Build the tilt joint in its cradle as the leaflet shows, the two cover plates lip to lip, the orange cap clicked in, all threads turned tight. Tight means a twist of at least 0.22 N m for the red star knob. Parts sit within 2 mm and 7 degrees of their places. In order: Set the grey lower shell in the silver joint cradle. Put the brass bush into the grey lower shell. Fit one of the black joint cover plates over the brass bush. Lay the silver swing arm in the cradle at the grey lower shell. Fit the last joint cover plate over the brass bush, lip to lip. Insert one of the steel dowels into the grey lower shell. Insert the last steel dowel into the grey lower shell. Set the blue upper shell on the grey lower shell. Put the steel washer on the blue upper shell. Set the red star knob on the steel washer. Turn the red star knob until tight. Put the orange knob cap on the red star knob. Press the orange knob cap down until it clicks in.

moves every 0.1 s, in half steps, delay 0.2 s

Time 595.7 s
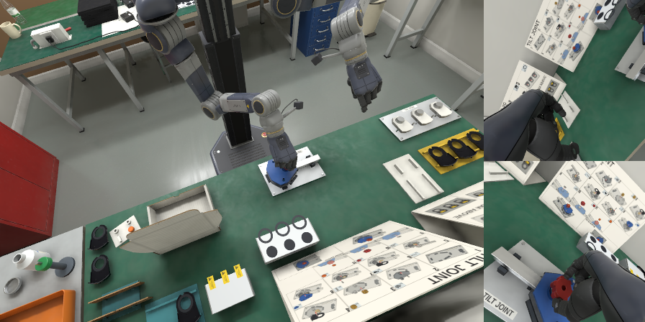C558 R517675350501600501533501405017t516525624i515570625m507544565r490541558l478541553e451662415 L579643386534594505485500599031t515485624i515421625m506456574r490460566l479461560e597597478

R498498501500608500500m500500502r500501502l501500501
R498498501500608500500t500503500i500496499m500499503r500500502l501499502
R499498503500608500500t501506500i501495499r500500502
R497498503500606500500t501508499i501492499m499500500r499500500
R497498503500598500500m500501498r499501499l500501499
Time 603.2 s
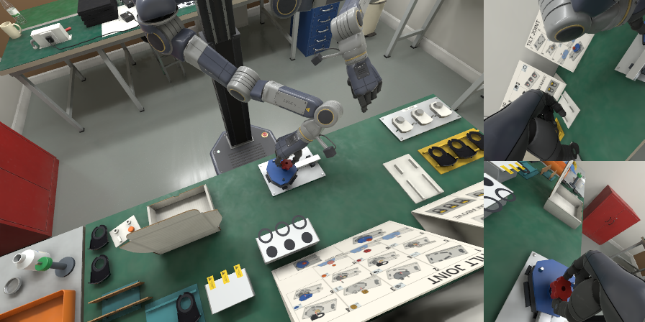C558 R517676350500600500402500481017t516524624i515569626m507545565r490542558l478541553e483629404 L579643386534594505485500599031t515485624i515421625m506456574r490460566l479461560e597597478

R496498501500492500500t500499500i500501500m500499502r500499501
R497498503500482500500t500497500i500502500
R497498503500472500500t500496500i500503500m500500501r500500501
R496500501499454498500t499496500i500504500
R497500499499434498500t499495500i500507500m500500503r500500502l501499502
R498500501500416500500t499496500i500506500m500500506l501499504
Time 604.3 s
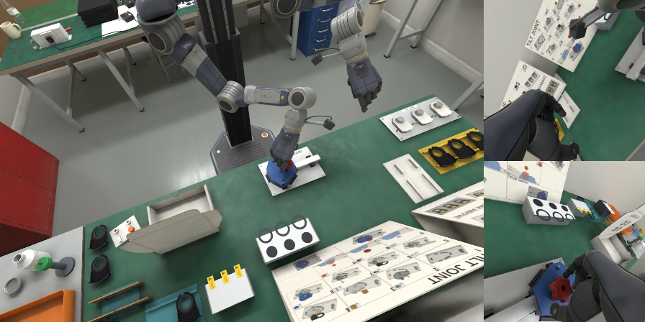C558 R517676350500600501457501410030t515516624i515578625m507544573r490542562l479539558e467653414 L579643386534594505485500599031t515485624i515421625m506456574r490460566l479461560e597597478

R496498501499396498500
R496498501499396498500m500500501r500500502
R498498501500396500500r500499501
R497498499500396500500r500499501
R497500499499396498500r500499501
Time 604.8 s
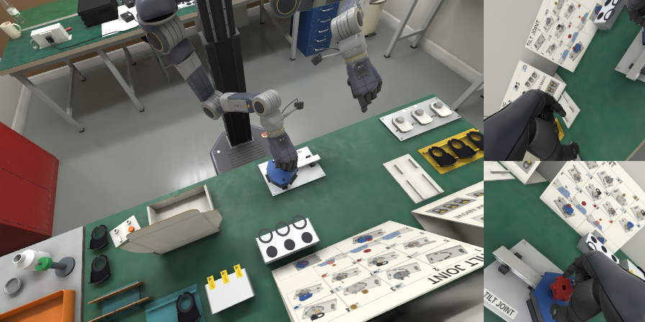C558 R517676350500600500551500414030t515516624i515578626m507543574r490541564l479539560e450662415 L579643386534594505485500599031t515485624i515421625m506456574r490460566l479461560e597597478

R498500501502396499500
R498498501502396499500
R496498500502394499500
R496498501502394499500
R498496501500396500500
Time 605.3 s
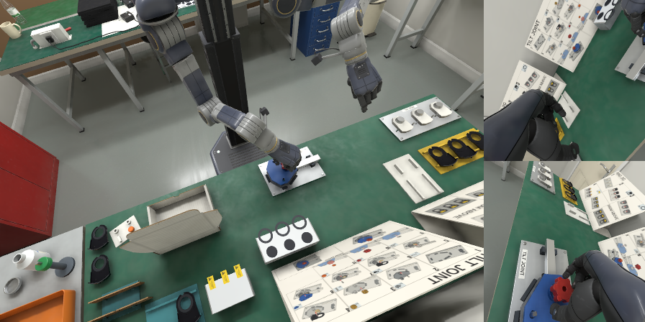C558 R518676350499600500600500494030t515516624i515578626m507544574r490540566l479539560e450658403 L579643386534594505485500599031t515485624i515421625m506456574r490460566l479461560e597597478

R498498501499396498500
R496498501501398497500
R496498501500408500500
R496498501500422500500
R496498501500454500500
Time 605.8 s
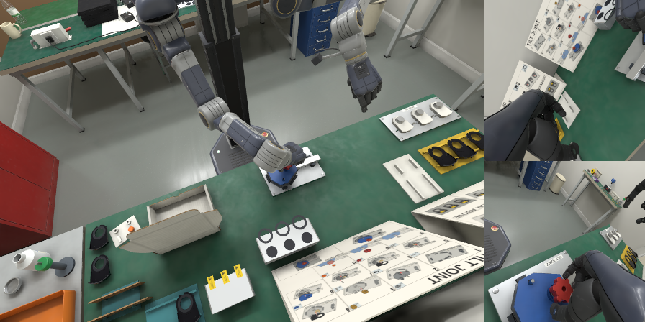C558 R518676350500600500567500574030t515516624i515578626m507544574r490540566l479539560e458639383 L579643386534594505485500599031t515485624i515421625m506456574r490460566l479461560e597597478

hold
R494500502500498500500
hold
hold
R499500503500508500500t500504500i500495500
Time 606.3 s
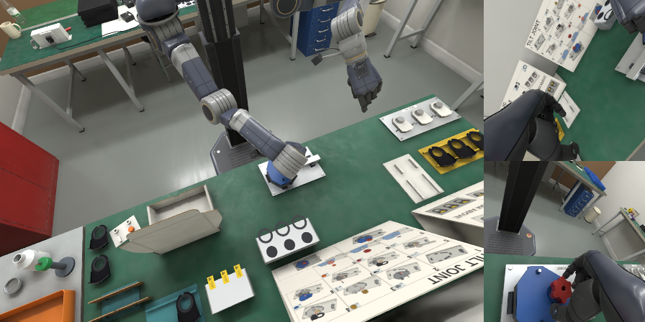C558 R517675350500600500526500596030t515516624i515578626m507544574r490540566l479539560e463627379 L579643386534594505485500599031t515485624i515421625m506456574r490460566l479461560e597597478

R499500503500518500500t500505500
R497498503500534500500t500505500i500494500
R497498503499552498500t500504500i500495500
R496500501499576498500t500504500
R496500501500598500500i501495499e467586560
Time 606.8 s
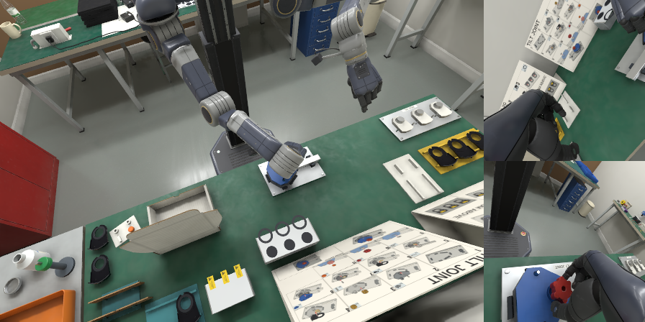C558 R518675350500600500539500592023t515520624i515573626m507544574r490540566l479539560e461632380 L579643386534594505485500599031t515485624i515421625m506456574r490460566l479461560e597597478

R496500501500606500500t501510498i501488497m500500497r500500498l500500498
R499500503500608500500t502516496i502482495r500500497
R499500503500608500500i502485496m500500497l501500497
R498500501500608500500i502486497m500500497r500500497
R499498503500608500500t502513498m500500497r500500497l501500497
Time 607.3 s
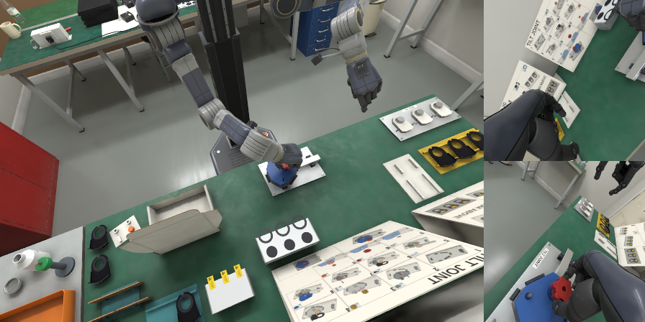C558 R517676350500600500593500538018t514523624i515569625m507544573r490540565l479539559e452654396 L579643386534594505485500599031t515485624i515421625m506456574r490460566l479461560e597597478

R499498503500608500500t502511498i501487497m500500497
R499500503500608500500t502510498i501488497m500500497r500500497l500500498
R499500503500608500500t502507499i501490498m500500497l500500498
R499500503501608502500t501505499i501492498m500500497r499501497l500500498
R499500503501608502500t501503499i501494499m500501498r499501499l500501499
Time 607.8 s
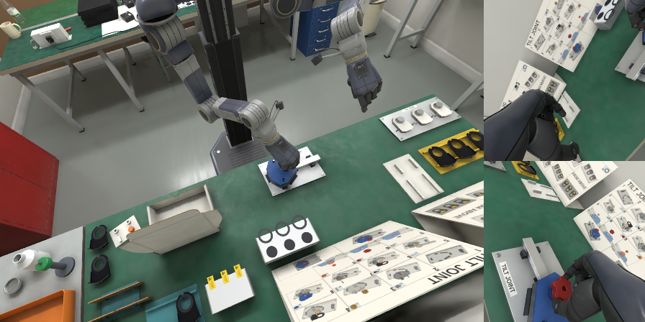C558 R517676350500600500581500441017t515524624i515569625m507544568r491540560l480539555e448662412 L579643386534594505485500599031t515485624i515421625m506456574r490460566l479461560e597597478

R499500503499610503500t500503499i501495499m500501500r499502500
R499500503499610503500
R499498503501608502500t500507499i500492498
R499498503501608502500t501509499i501489498m500500499r500501499l500501499
R498498501500608500500t501510498i501488497
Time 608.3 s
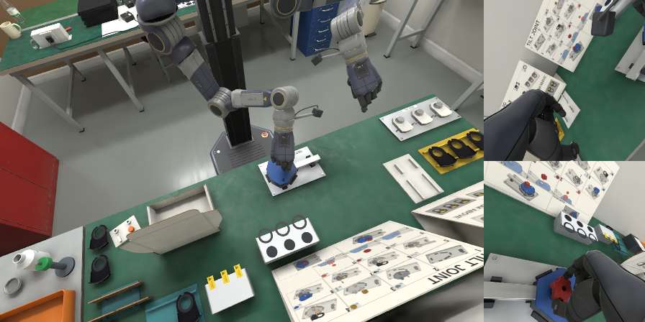C558 R518676350500600500482500402019t516523624i516569625m507545565r490542558l479540553e461657414 L579643386534594505485500599031t515485624i515421625m506456574r490460566l479461560e597597478

R499498503500606500500m500500498r500501498l500501499
R499498503500598500500t501507499i501491498
R499498503500582500500t501505499i501493499
R497498503500546500500t500503499i500495499
R496498501500516500500t500501500i500496499m500500502r500499502l501499501
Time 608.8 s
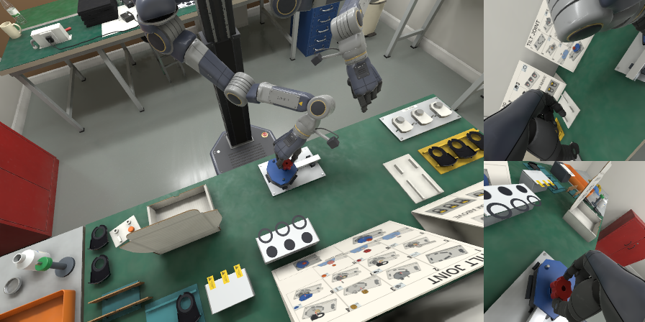C558 R518676350500600500408500461017t515524624i515568625m507545563r490543557l478542552e481635407 L579643386534594505485500599031t515485624i515421625m506456574r490460566l479461560e597597478

Rm500499503r500499503l501499502
R497498503t501503500m500499503
Rm500500502r500500502l500500502
Rt501502500i501497500r500500501l500500501
R497498503500496500500t499500500i500499500m500500499r500500499l500500499
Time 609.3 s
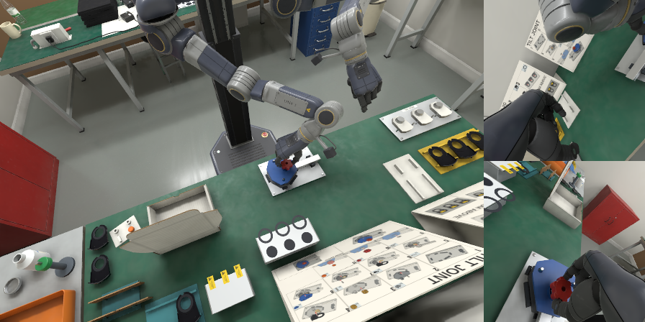C558 R518676350500600500402500482018t515523624i515569625m507544566r490542559l479541553e484628403 L579643386534594505485500599031t515485624i515421625m506456574r490460566l479461560e597597478

R497498503499490498500t500499500i500501500r500500499
R496500501499482498500t500497500i500502500
R496500501500474500500t499496500i500503500
R496498501500454500500t499495500i500504500
R497498499500434500500t499495500i500506500m500500504r500500502l500500502
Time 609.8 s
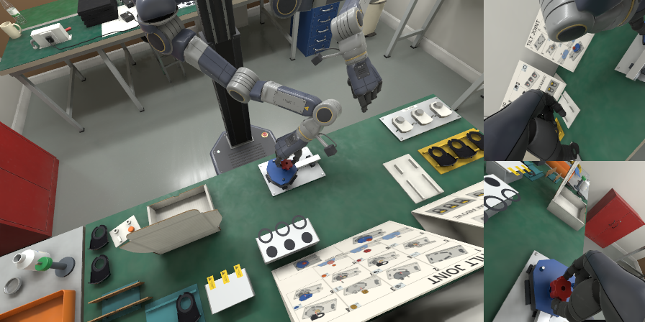C558 R518676350500600500403500474020t516522624i515571626m507544566r490542559l478541553e483632405 L579643386534594505485500599031t515485624i515421625m506456574r490460566l479461560e597597478

R498500501500416500500i500506500m500500506l500500503e451574536
R496500501500402500500t500499500m499500506l500500503
R496498501500396500500i500500499m499500504r500500502l500500503
R498498501500396500500i500499500m500500503
R498498501499396498500i500499500r500500502
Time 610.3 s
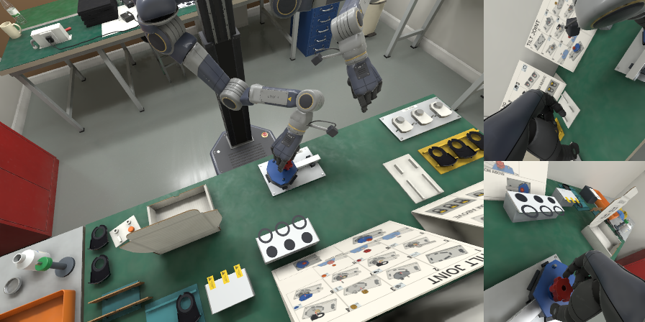C558 R518676350500600501440501420030t515516624i515579626m507544571r490542561l478540556e471649413 L579643386534594505485500599031t515485624i515421625m506456574r490460566l479461560e597597478

R496498501499396498500m500500501r500500502l501500501
R496498501500396500500r500500502
R498500501500396500500l500499501
R498500501499396498500r500499501l500499501
R496498500499396498500r500499501
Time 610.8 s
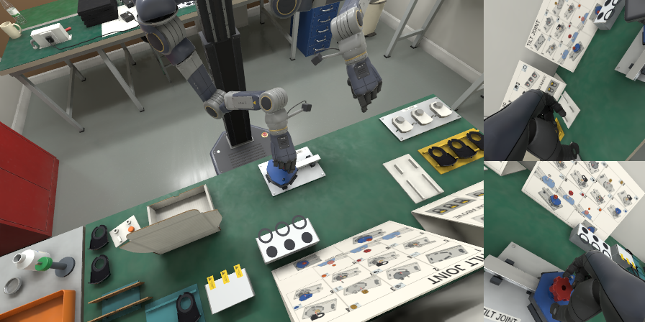C558 R517676350499600501533501406029t515516624i515578625m506543574r490542564l479540558e453662415 L579643386534594505485500599031t515485624i515421625m506456574r490460566l479461560e597597478

R496498500500396500500r500499501
R498498501502396499500
R498498501502396499500r500500501
R498498501502394499500
R498498501502394499500
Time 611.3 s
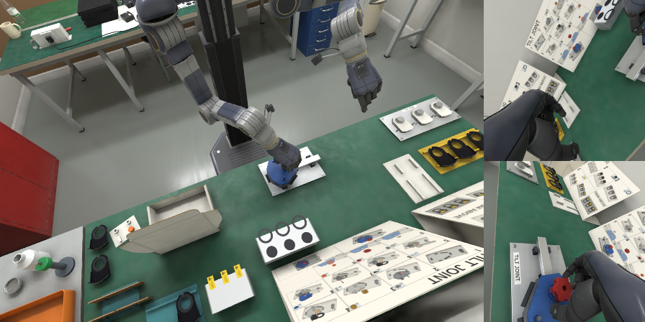C558 R517676350499600500594500466029t515516624i515578625m506543574r490540565l478539559e449660406 L579643386534594505485500599031t515485624i515421625m506456574r490460566l479461560e597597478

R496498501499396498500
R496498500499396498500
R498498501500398500500
R498498501500408500500
R496498501500422500500
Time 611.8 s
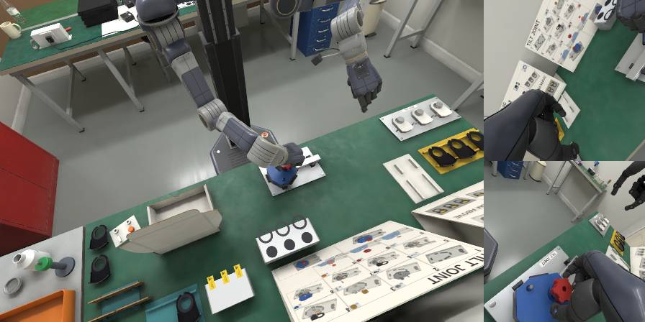C558 R518676350500600500574500567029t515516624i515578625m506543574r490540566l478539559e455645387 L579643386534594505485500599031t515485624i515421625m506456574r490460566l479461560e597597478

R494498502502454499500
hold
R494500502500498500500
hold
Rt500504500i500496500
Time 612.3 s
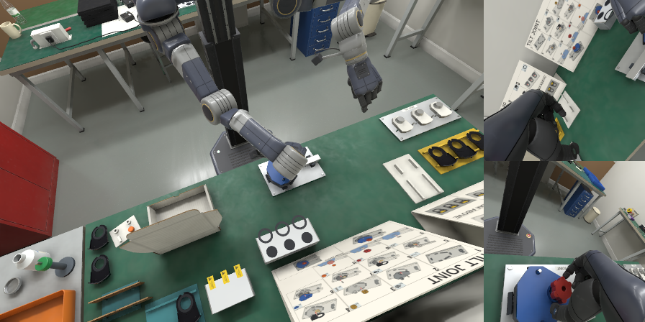C558 R518676350500600501527499596029t515516624i515578625m506543574r490540566l478539559e463628378 L579643386534594505485500599031t515485624i515421625m506456574r490460566l479461560e597597478

R499500503500508500500t500505500i500495500
R499500503500518500500t500505500i500495500
R497498503500534500500t500504500i500495500
R496498501499552498500t500501500i500498500
R496500501497576499500t501506499i501494499m500500499r500500499e470576544
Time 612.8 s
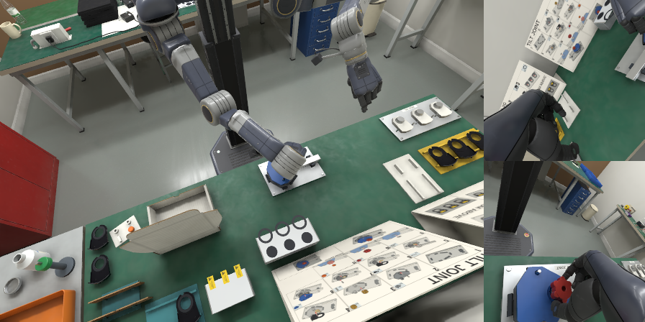C558 R518676350500600500532500595023t515521624i515573625m506543574r490540566l478539559e462630379 L579643386534594505485500599031t515485624i515421625m506456574r490460566l479461560e597597478

R497500503500596500500t501512497i501488497m500500497r500500497l501500497
R497500503500606500500t501508498i501492498
R499498503500608500500t502508498i501492498m500500497r500500497
R499498503500608500500t502509498i501490498m500500497r500500497l501500498
R499498503500608500500t502512497i501488497m500500497r500500497l501501498
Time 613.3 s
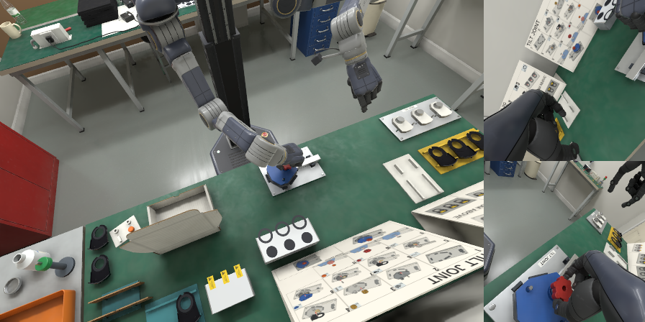C558 R517676350500600500583500556017t514524624i515570625m506543572r490540564l479539557e454650392 L579643386534594505485500599031t515485624i515421625m506456574r490460566l479461560e597597478

R499498503500608500500t503514497i502485497m500500497r500500497l500500498
R499498503500608500500t503516497i502484496m500500497r500500497l500500498
R499498503498608501500i502483495m500500497l500500498
R501500502499608503500t502513497i502485496m500500497r500501498l500501498
R501500502499608503500t501511497i501487497
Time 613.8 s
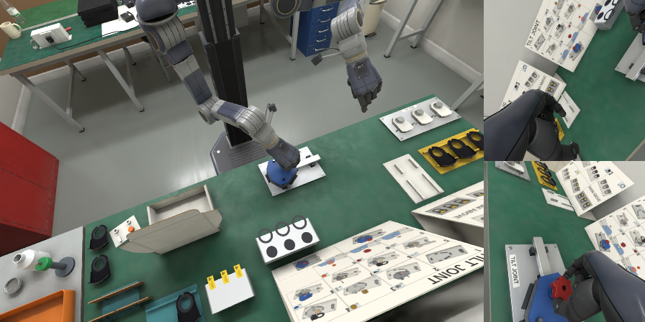C558 R517676350500600501591500459016t515525623i516570625m506544567r490540560l479540554e448662410 L579643386534594505485500599031t515485624i515421625m506456574r490460566l479461560e597597478

R499498503498608501500t501509498i501489498m500501498r499501498l500501499
R499498503498610501500t501508498i501490498r499501499l500501499
R500498500501610502500t500507498i501491498m500501499
R500498500500608500500t500506499i501492498r500502499
R499498503500608500500
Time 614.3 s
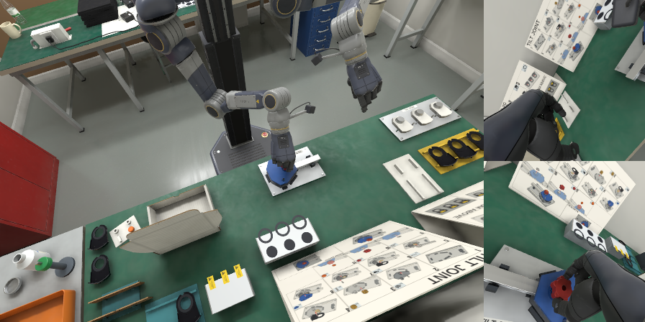C558 R517676350500600500502500400017t516525624i515570625m506544563r490541557l478541551e457659415 L579643386534594505485500599031t515485624i515421625m506456574r490460566l479461560e597597478

R499498503500608500500t501508498i501491498
R498498501500606500500t501509498i501490498
R498498501498596501500t501510498
R496498501498580501500t501512498i501487498
R497498503500548500500
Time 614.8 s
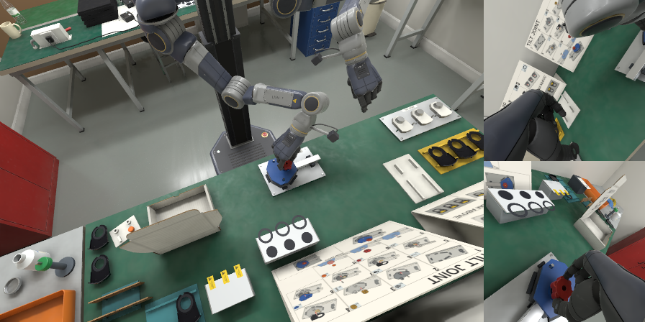C558 R518676350500600500416500446018t515524624i515569625m506545563r490543556l478542551e478641409 L579643386534594505485500599031t515485624i515421625m506456574r490460566l479461560e597597478

Rt501510498i502488497
Rt501508499i502491498
R497498503t500505499i501494498
Rt500503499i500496499m500500501
R496498501500496500500t500501500i500498500m500500501
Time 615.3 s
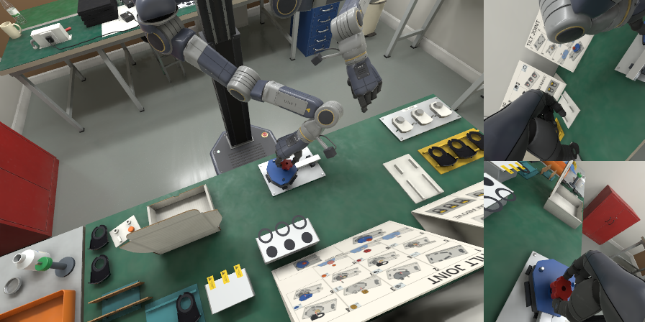C558 R518676350500600500402500481017t515524624i515569625m506545563r490543556l478542551e484628404 L579643386534594505485500599031t515485624i515421625m506456574r490460566l479461560e597597478

R496498501500492500500t500499500i500500501m500500499
R497498503500484500500t500498500i500501500m500500499
R497498503500472500500t500497500i500503500
R496500501500454500500t500496500i500504500
R496500500499434498500t499495500i500506500m500499505r500498503l500499504
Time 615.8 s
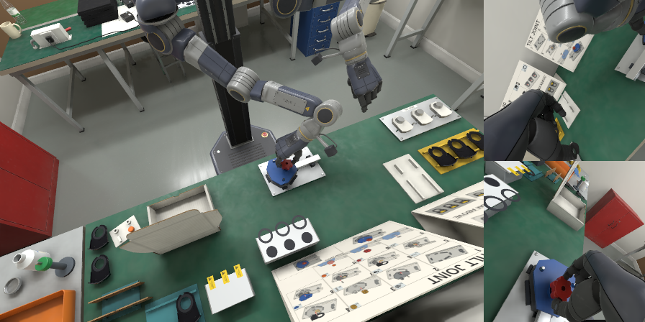C558 R518676350500600500403500477020t515523624i515571626m506545563r490543556l478542551e483631405 L579643386534594505485500599031t515485624i515421625m506456574r490460566l479461560e597597478

R497500499499416498500m500499506r500497504l500499503
R496500501500402500500t500497500m500500507r500499505l501498506e437576532
R496498501500396500500t500499500m500500506r500499503l500500503
R499498503500396500500m500500505l500500503
R498498501500396500500r500500502l500500502
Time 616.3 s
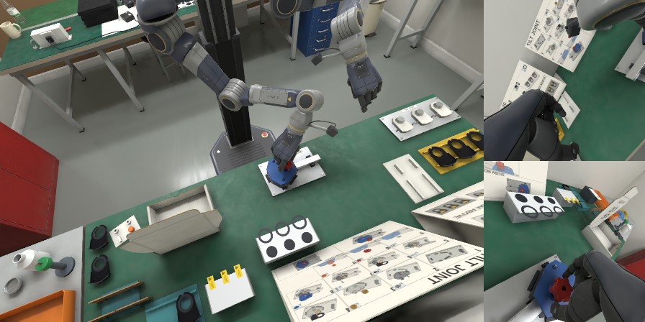C558 R518676350500600500440500420029t515517624i515578626m506544569r490541560l478540555e471649413 L579643386534594505485500599031t515485624i515421625m506456574r490460566l479461560e597597478

R498498501500396500500m500500502r500500502
R496498501500396500500r500500502
R496498501499396498500r500500502l501500501
R498500501499396498500r500500502
R497500499500396500500r500500502l500499501
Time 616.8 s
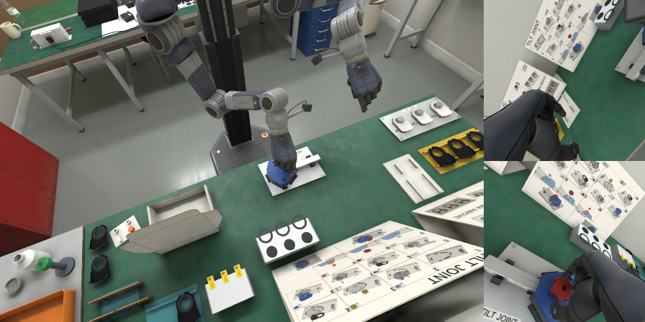C558 R518676350499600501524501403029t515516624i515578626m506544574r490540563l478540558e453661415 L579643386534594505485500599031t515485624i515421625m506456574r490460566l479461560e597597478

R496498500500396500500
R497498499502396499500
R498498501502394499500
R498498501502394499500l501500500
R498498501502396499500
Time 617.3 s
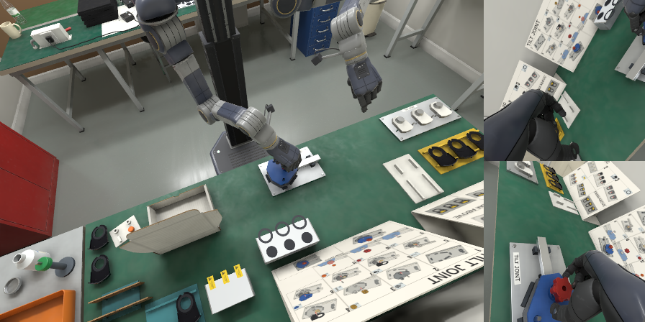C558 R518676350499600500597501475029t515516624i515578626m506544574r490540566l478539560e449660406 L579643386534594505485500599031t515485624i515421625m506456574r490460566l479461560e597597478

R496498501499396498500
R496498501499396498500
R496498501500398500500
R496498501500406500500
R496498501502422499500
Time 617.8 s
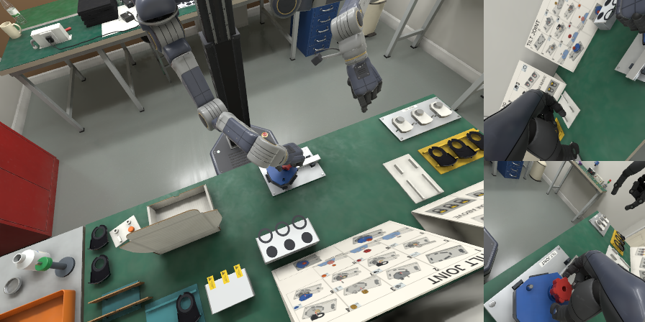C558 R518676350500600500574500567029t515516624i515578626m506544574r490540566l479539560e455644387 L579643386534594505485500599031t515485624i515421625m506456574r490460566l479461560e597597478

R496498501502454499500
hold
hold
hold
hold
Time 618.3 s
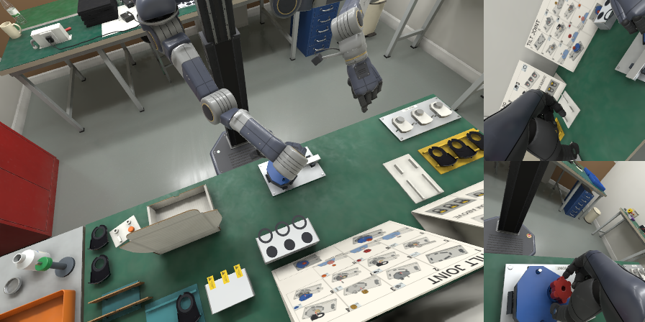C558 R518676350500600501526500596029t515516624i515578626m506544574r490540566l479539560e464627378 L579643386534594505485500599031t515485624i515421625m506456574r490460566l479461560e597597478

R499500503500508500500t500504500i500495500
R499500503500518500500t500505500i500494500
R496498501500534500500t500505500i500494500
R494498502500552500500t500504500i500494500
R497500503497576499500t500504500i500493500e470580544
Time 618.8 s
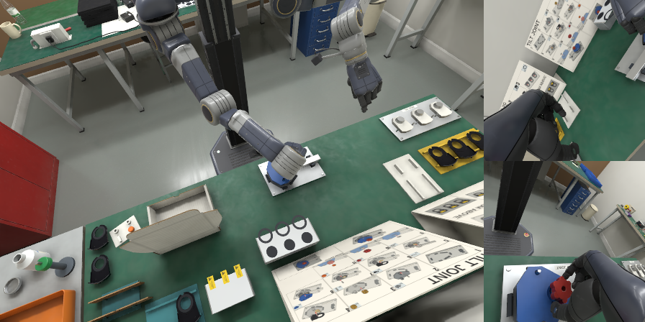C558 R518676350500600500530500595026t515518624i515575626m506544574r490540566l479539560e462629379 L579643386534594505485500599031t515485624i515421625m506456574r490460566l479461560e597597478

R499500503498596501500t501505499i500493498
R496500501500606500500t502516496i502484495m500500497r500500497l500500498
R498500501500608500500t504526492i504475491
R499498503500610500500t504528491i504474491m500500497r500500497l501500497
R497498503500608500500i504474491m500500497r500500497
